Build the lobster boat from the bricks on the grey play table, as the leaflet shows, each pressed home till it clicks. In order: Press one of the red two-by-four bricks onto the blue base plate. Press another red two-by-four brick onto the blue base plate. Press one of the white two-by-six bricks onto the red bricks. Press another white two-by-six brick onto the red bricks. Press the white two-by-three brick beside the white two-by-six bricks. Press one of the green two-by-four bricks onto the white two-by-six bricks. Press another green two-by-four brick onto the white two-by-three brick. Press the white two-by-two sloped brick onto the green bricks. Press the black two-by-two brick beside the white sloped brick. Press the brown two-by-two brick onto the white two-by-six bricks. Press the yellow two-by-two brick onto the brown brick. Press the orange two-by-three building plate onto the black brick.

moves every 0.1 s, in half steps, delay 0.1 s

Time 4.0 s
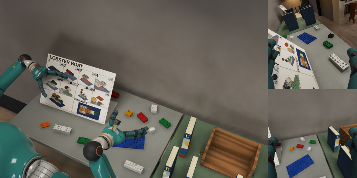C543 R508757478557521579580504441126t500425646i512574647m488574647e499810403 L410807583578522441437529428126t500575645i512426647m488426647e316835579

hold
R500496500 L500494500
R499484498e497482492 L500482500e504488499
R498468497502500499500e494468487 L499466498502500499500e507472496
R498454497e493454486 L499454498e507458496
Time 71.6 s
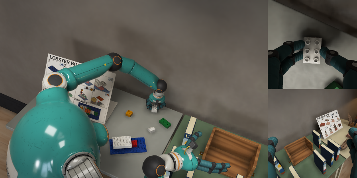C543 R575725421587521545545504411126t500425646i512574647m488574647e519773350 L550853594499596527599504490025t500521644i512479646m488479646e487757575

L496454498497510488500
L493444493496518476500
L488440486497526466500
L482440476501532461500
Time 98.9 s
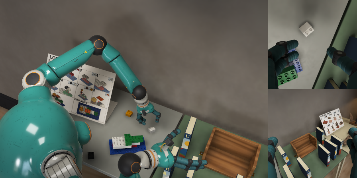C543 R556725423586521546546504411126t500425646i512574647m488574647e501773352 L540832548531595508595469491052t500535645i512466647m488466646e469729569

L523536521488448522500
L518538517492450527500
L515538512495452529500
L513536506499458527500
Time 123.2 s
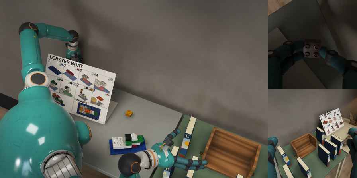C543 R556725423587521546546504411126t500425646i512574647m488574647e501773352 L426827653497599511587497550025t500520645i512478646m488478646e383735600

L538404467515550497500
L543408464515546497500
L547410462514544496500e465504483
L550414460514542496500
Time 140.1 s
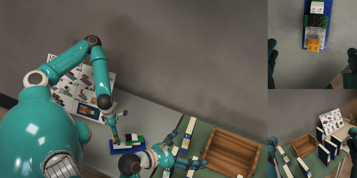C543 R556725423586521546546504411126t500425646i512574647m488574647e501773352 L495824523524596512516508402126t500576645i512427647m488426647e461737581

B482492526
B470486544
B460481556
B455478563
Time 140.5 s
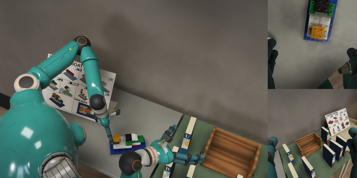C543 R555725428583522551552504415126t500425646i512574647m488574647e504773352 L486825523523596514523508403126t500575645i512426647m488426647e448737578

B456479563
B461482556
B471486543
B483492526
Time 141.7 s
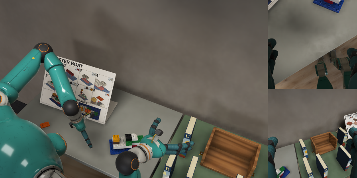C543 R544725438569521569570504429126t500425646i512574647m488574647e512773354 L456824516520596519544508411126t500575645i512426647m488426647e407737562

hold
hold
L493500504t500493500i500506500m500507500
L485500510498500501500t500488500i500512500m500512500
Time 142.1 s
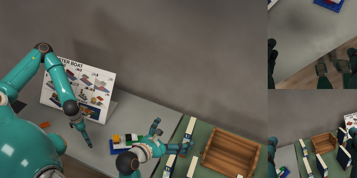C543 R544725438569521569570504429126t500425646i512574647m488574647e512773354 L456824516520596519544508411126t500574645i512427647m488426647e407737561

L473502520497500502500t500488500i500511500
L463502527498500504500t500491499i500510499m500510499
L456502532496500505500t500493500i500510500m500510500
L454502533496502505500t500495500i500511500m500511500
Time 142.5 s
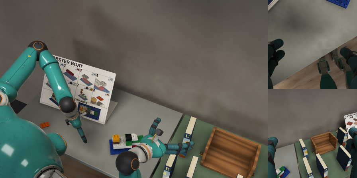C543 R544725438569521569570504429126t500425646i512574647m488574647e512773354 L449825520518597517544508411102t500560645i512441647m488441647e400737565

L454502533496502505500t500495500i500512500m500511500
L453504534496500505500t500494500i500511499m500511499e437492513
L453506534496500505500t500493500i500511494m500511494e436492512
L454506533496500505500t500492500i500512488m500512489e435494510
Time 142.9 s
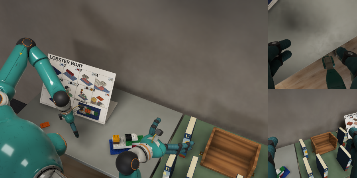C543 R544725438569521569570504429126t500425646i512574647m488574647e512773354 L439825528514598514544507410082t500554646i512455646m488454646e386736568

L453508534496500505500t500491498i500512485m500513485e435498507
L454506533495502503500t500491494i500506491m500509489e430496503
L454510533496502505500t500491491i500503495m500503494
L456510534496500505500t500490488i500502498m500501498
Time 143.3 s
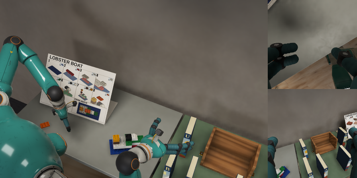C543 R544725438569521569570504429126t500425646i512574647m488574647e512773354 L429827535512599511542505410057t500542642i512468632m488469631e372735570

L453514534496500505500t500489492i500501499m500502499
L453514534496500505500t500488500i500506498m500508498
L456514532496500505500t500502501i500501500m500500501
L456516532496500505500t500502496m500498501
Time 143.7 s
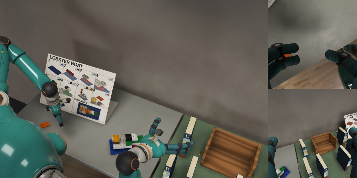C543 R544725438569521569570504429126t500425646i512574647m488574647e512773354 L419830542508599508542504409040t500529635i512471630m488473630e358736569

L456520532t500502495
L458522530497500502500t500495497i500504498m500504498
L458526530496500505500t500501500i500499500m500499500
L461528531496502505500t500497498i500502499m500502499
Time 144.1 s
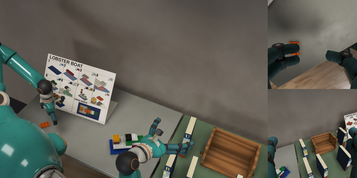C543 R544725438569521569570504429126t500425646i512574647m488574647e512773354 L410834549505600505542502409041t500530630i512472630m488472630e347737567

L461532528496502505500t500501499i500497501m500497501
L464534526496500505500
L468536524496500505500e494504499
L474536519497500502500e503504501
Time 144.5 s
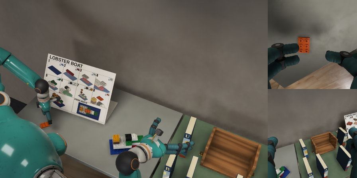C543 R544725438569521569570504429126t500425646i512574647m488574647e512773354 L401841555501600502541501409043t500531629i512470630m488470631e342738565

L483528514498500501500
L488520508498500501500
L493510504
hold
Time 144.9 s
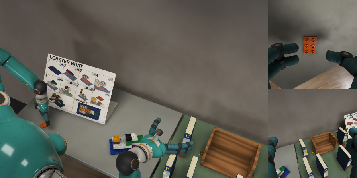C543 R544725438569521569570504429126t500425646i512574647m488574647e512773354 L398847557500600500541500409044t500531630i512470631m488470631e342739565

hold
hold
L500510500
L498524501501500502500
L498538501
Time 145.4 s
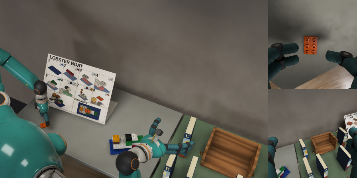C543 R544725438569521569570504429126t500425646i512574647m488574647e512773354 L398848557500600500541500409044t500531630i512470631m488470631e342739566

L499544503
L498542504
L498534501
L500522500500500500500
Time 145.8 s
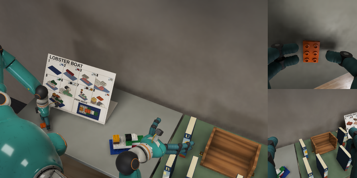C543 R544725438569521569570504429126t500425646i512574647m488574647e512773354 L397856558499600500541501409044t500531630i512470631m488470631e347744568

L500512500
hold
hold
hold
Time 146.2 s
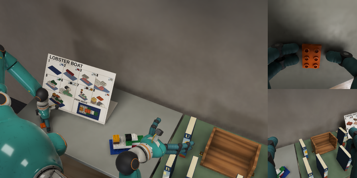C543 R544725438569521569570504429126t500425646i512574647m488574647e512773354 L397860558499600500541501409044t500531630i512470631m488470631e348746569

Lt500494500i500505500m500505500
hold
Li500505500m500505500
Lt500497500i500505500m500505500
Li500505500m500505500
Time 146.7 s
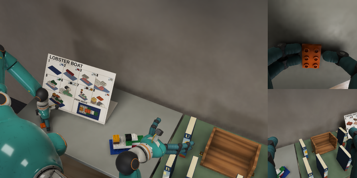C543 R544725438569521569570504429126t500425646i512574647m488574647e512773354 L397860558499600500541501409034t500525630i512474630m488474631e348746569

Lt500498500i500505500m500505500
Lt500498500i500505500m500505500
Lt500502500i500505500m500502500
Lt500498498i500502499m500502499
hold
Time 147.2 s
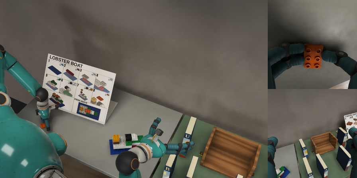C543 R544725438569521569570504429126t500425646i512574647m488574647e512773354 L397860558499600500541501409027t500524630i512480631m488480631e348746569

Lt500495498i500502499m500503499
Lt500496499
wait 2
L500492500
L503482501
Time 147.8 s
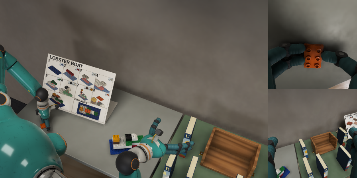C543 R544725438569521569570504429126t500425646i512574647m488574647e512773354 L397859558499600500541501409026t500523629i512481630m488480630e348746569

L512466497502500496500
L526452492504502492500t500496499i500504499m500504499
L548446485507504486500
L569446478511506481500t500495498i500505498m500505498
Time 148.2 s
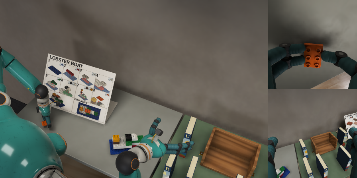C543 R544725438569521569570504429126t500425646i512574647m488574647e512773354 L400853557502600502541501409026t500523629i512481631m488481631e346743567

L583452474513506480500t500493498i500505498m500505498e532492508
L594458471514508481500e553496515
L598466471512508482500t500492497i500506498m500506498e569502517
L600472470510508486500
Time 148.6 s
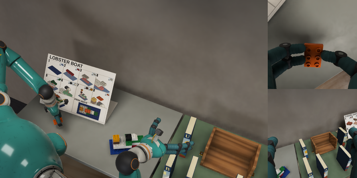C543 R544725438569521569570504428126t500425646i512574647m488574647e512773354 L420841551518598512535504407025t500523630i512481631m488481631e352741569

L601476471507506493500t500491496i500507497m500507497
L605478471505506497500
L604482469502508499500t500490495i500509496m500509496
L604486469502508499500e604498491
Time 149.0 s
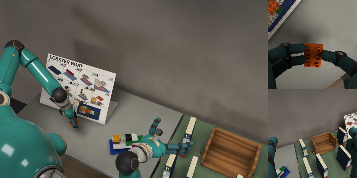C543 R544725438569521569570504428126t500425646i512574647m488574647e512773354 L443836545524596515531507405025t500523630i512481631m488481631e372742571

L603488470502508499500t500489494e603498482
L603490470501508502500
L605490471499506503500t500488493i500510495m500510495
L605492471501506504500
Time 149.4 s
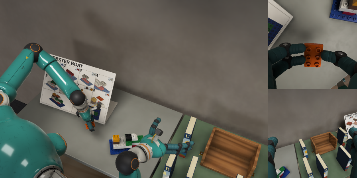C543 R544725438569521569570504428126t500425646i512574647m488574647e512773354 L465833538524596514526508404025t500523630i512481631m488481631e394742568

L607492473498508508500t500487493i500511495m500511495
L607496473494508513500
L608496471491508516500t500486492i500512494m500512494
L607496470489508519500
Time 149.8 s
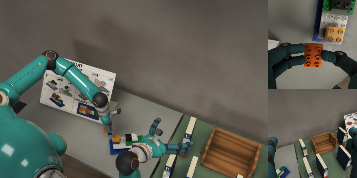C543 R544725438569521569570504428126t500425646i512574647m488574647e512773354 L488832532516598511520507402025t500523630i512481631m488481631e414745559

L596498475489506519500t500484491i500513494
L582500479489504517500
L563500487493504512500i500513493m500513493
L544498490496504508500t500483490i500514493m500514493
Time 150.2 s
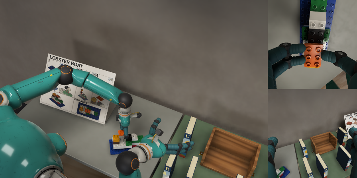C543 R544725438569521569570504428126t500425646i512574647m488574647e512773354 L505832526504600503515502401025t500523631i512481631m488481631e433753542

L524498496
L509500499500500500500
Lt500482489i500515492m500515493
hold
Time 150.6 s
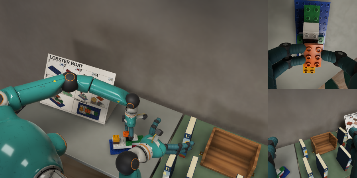C543 R544725438569521569570504429126t500425646i512574647m488574647e512773354 L511832525500600500513500401025t500523631i512481631m488481631e439756534

Lt500481488i500516492m500515492
hold
L499502503t500480487i500516491m500516492
L497508507499500503500
L494516509498500504500t500479486i500517491m500517491
L494520506497500502500
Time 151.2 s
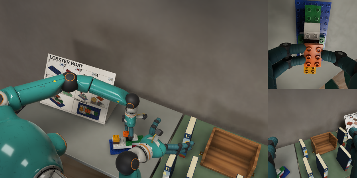C543 R544725438569521569570504429126t500425646i512574647m488574647e512773354 L511832525499600500513500401025t500523631i512481631m488481631e439757534

L498518504
L499514503
L500512500
L500508500
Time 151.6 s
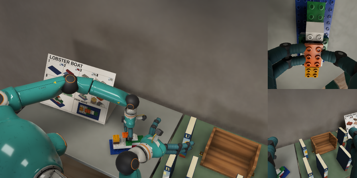C543 R544725438569521569570504429126t500425646i512574647m488574647e512773354 L510836526498600499514499401025t500523631i512481631m488481631e439759534

L500508500
L500514500
L500520500501500502500
L500526500504500502500
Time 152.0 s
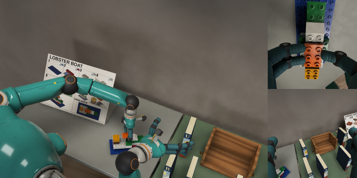C543 R544725438569521569570504429126t500425646i512574647m488574647e512773354 L510837526499600499513499401025t500523630i512481631m488481631e439760534

L500530500
hold
hold
hold
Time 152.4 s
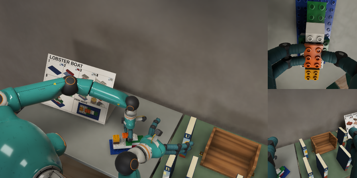C543 R544725438569521569570504429126t500425646i512574647m488574647e512773354 L510837526499600500514501401026t500523629i512481630m488481630e440760533

hold
L498514501498500501500
L501502502497500502500
L503500501
L502500499
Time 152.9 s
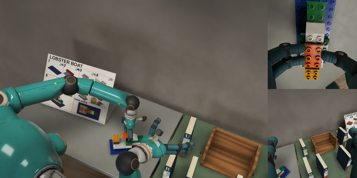C543 R544725438569521569570504429126t500425646i512574647m488574647e512773354 L511837526498600499513499401025t500523629i512481631m488481631e440760533

L502500496
Li500518490m500518490
L502502499
L498504501
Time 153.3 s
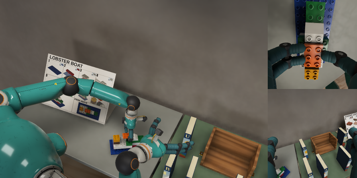C543 R544725438569521569570504429126t500425646i512574647m488574647e512773354 L511837526498600499513499401025t500523630i512481631m488481631e440760532

L498510501
L497514502
L497520502503500501500
L497524502
L497522502
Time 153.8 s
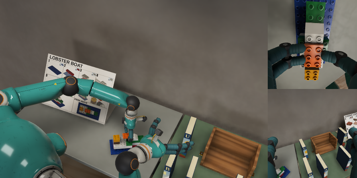C543 R544725438569521569570504429126t500425646i512574647m488574647e512773354 L511838526498600500513500401025t500523630i512481631m488481631e440761532

hold
hold
L497508502t500488495i500509496m500510496
L498500501t500499500i500501500m500501500
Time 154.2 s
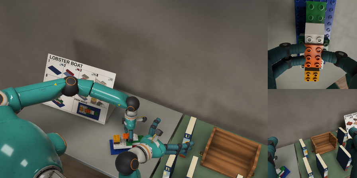C543 R544725438569521569570504429126t500425646i512574647m488574647e512773354 L511838526499600500513500401025t500523629i512481630m488481630e440761532

L498498501t500501500i500499500m500499500
Lt500503500i500497500m500497500
Lt500504500i500495500m500495500
Lt500508500i500491500m500491500
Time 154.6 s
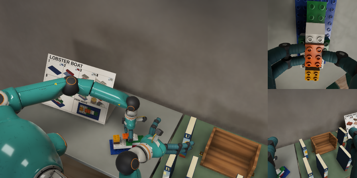C543 R544725438569521569570504429126t500425646i512574647m488574647e512773354 L511838526498600500513500401028t500525630i512480630m488480631e440761533

L500500500i500492500m500491500
Lt500504500i500494500m500494500
L500500500t500501500
L500494500t500499500
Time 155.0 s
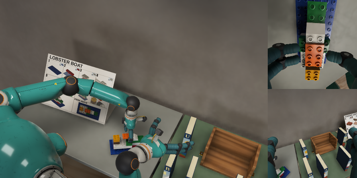C543 R544725438569521569570504429126t500425646i512574647m488574647e512773354 L511838526498600500513501401043t500531630i512472631m488471631e440760533

L499484498502498499500t500503502i500494504m500494504
L496468501502496496500t500507509i500486516m500486516
L489456502502494492500t500521515i500479515m500479515
L481446503501492487500t500521513i500484509m500484509
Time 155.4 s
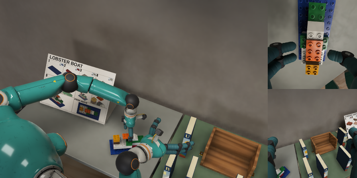C543 R544725438569521569570504429126t500425646i512574647m488574647e512773354 L510833526500600501515501401059t500536635i512461641m488460641e439757535

L472440504502488482500i500488503m500488503e454438557
L462442504504484478500
L451446506503484476500m500496500
L442454507502484477500t500501499
